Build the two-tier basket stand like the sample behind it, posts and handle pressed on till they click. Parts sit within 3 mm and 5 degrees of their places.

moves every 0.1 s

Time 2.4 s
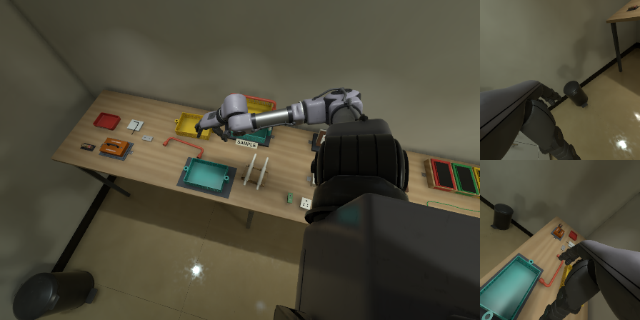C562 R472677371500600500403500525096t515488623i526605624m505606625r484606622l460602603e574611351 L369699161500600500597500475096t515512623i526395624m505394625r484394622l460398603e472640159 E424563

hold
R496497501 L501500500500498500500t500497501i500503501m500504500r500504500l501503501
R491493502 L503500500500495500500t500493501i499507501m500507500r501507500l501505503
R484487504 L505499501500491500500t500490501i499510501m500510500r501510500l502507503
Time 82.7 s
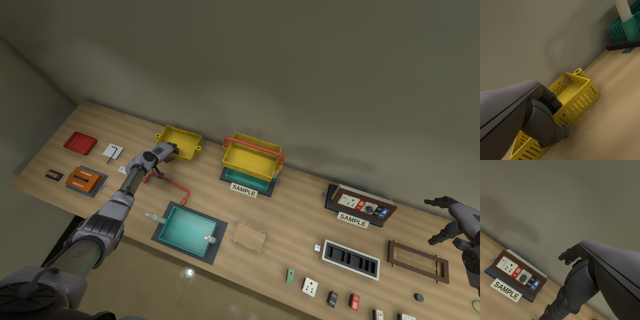C565 R642652270500600500535500594096t515488623i526605624m505606625r484606622l460602603e612614169 L420726360509596525452526416016t516467623i522437624m505435625r488434622l468434610e409640262 E520566

Lt499505501i500497501m500500501
L500500500
Lt500503502i500499501m500500501r500501500l501503500
Lt500498501i500504500m500505500r500505500l501506500
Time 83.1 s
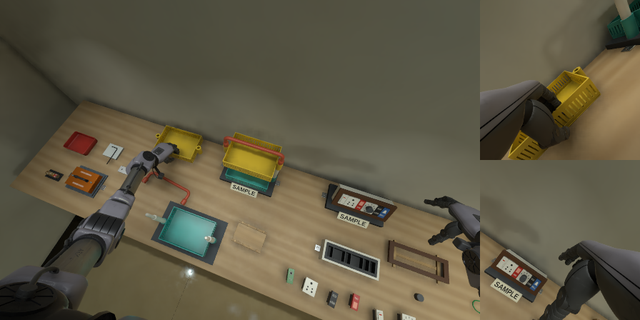C565 R642652270500600500535500594096t515488623i526605624m505606625r484606622l460602603e612614169 L420727360509596525452526416021t515471624i522435625m505435626r488434622l468434610e410640263 E520566

Lt500496500m500506499
Lt500494500i499505500m500506500r500505500l501506500
Lt500495500i500505500m500505500r500505500l501506500
Lt500496500i500505500m500505500r500505500l501506500
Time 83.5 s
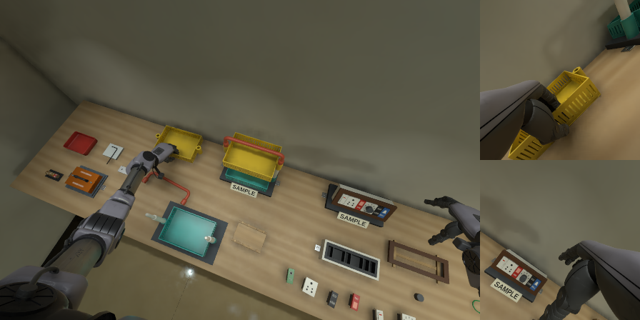C565 R642652270500600500535500594096t515488623i526605624m505606625r484606622l460602603e612614169 L420727360509596525452526416009t515465625i521441625m505442626r488440622l470442610e410640263 E520566

Lt500495500i499505500m500506500r500505500l501506500
Lt500495500i500505500m500505500r500505500
Lt500495500i499506500m500504500r500505500
Lt500495498i500504498m500501499r501506500l501503500
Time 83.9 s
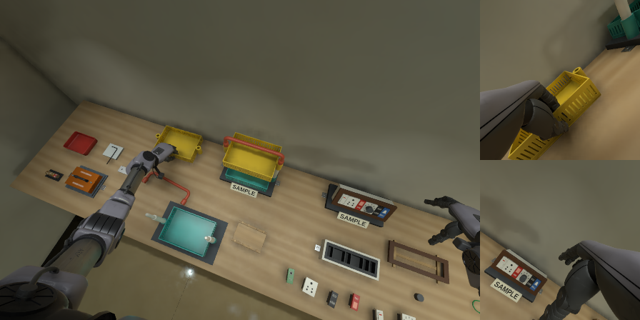C565 R642652270500600500535500594096t515488623i526605624m505606625r484606622l460602603e612614169 L420727360509596525452526416001t515462625i521445626m505447626r489446622l471447610e410640263 E520566

Lt502485494i499509496m500504498r500505500
Lt503475488i499513493m500506496
L500499501t503473487i499515493m500507496r500504498
L500492501i499516493m500508496r500506497l500502499
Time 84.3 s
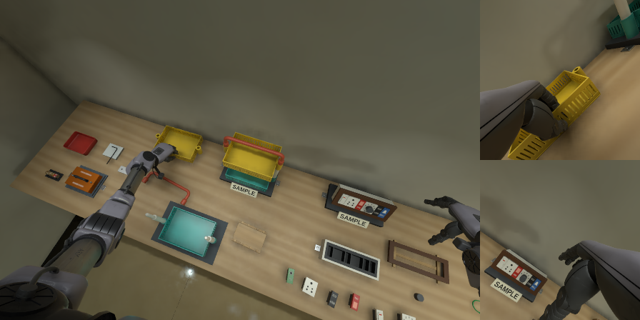C565 R642652270500600500535500594096t515488623i526605624m505606625r484606622l460602603e612614169 L420727360509596525452526416000t515459624i521445625m505448625r489450622l471450610e410640263 E520566

L500485501
L499480499r500504498l500503499
L500477500i499517492l500501500
L500480500500500500500
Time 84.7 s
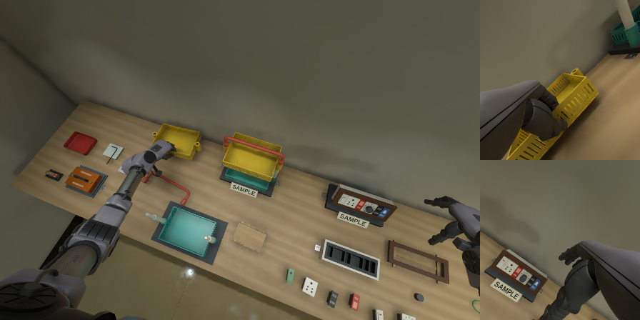C565 R642652270500600500535500594096t515488623i526605624m505606625r484606622l460602603e612614169 L419719360509597525452526416000t515459623i521445626m505448625r489451621l472451609e406641257 E520566

L500486500
L500493500
hold
hold
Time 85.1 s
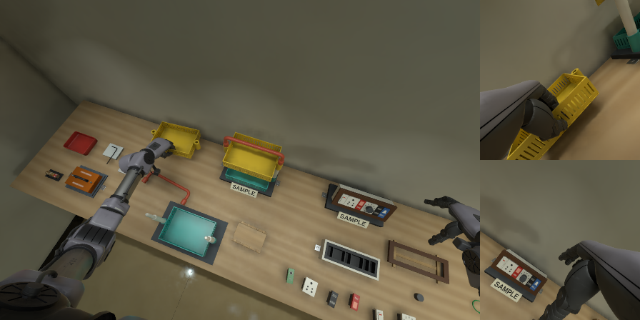C565 R643652270500600500535500594096t515488623i526605624m505606625r484606622l460602603e612614169 L419716360508597524452525416000t515459623i521445625m505448625r489451622l472451609e404641255 E520566

hold
L500499500
hold
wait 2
L499494497
